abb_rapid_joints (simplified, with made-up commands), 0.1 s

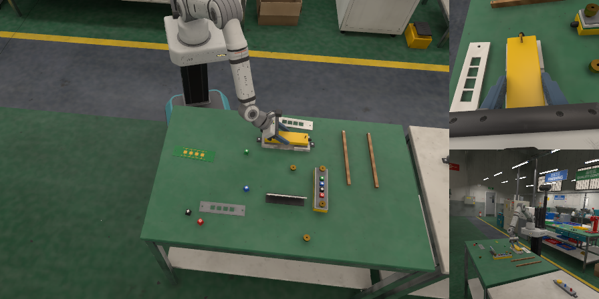R joints -14 57 95 -87 -41 -140, 659 297 46, 22 73 -65, 95 -30 -1, 53. Torso joints 541. Base. Camera 1420 -135 1206, -54 12 -83, 20 98 0
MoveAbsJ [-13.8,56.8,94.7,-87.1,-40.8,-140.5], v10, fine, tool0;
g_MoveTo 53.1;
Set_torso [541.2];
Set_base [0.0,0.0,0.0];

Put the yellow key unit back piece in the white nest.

MoveAbsJ [-13.9,56.9,95.1,-85.0,-40.8,-142.3], v100, fine, tool0;
g_MoveTo 43.2;
